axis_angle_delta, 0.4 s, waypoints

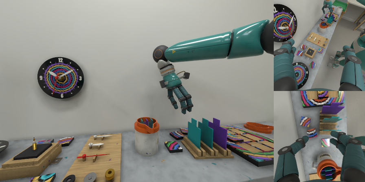R 546 -251 147, -9 -33 -94, -100 6 7, 59, tips 0 -39 146, 12 37 146, -12 37 147. L 423 316 348, 27 -77 -58, -92 -38 8, 126, tips 0 75 145, 12 -74 147, -12 -74 147. Base. Camera 198 -14 236, 99 -15 -5, -15 -99 0

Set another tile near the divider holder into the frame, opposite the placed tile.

right position: 0.7 -0.9 -1.5; rotation: 0.10 -0.07 -0.99 30.9; thumb: 0.0 0.0 0.0; index: 0.0 0.0 0.1; middle: 0.0 0.0 0.0
left position: -0.1 0.0 0.1; rotation: 0.12 -0.99 -0.09 0.1
base: 0.0 -0.1 0.0
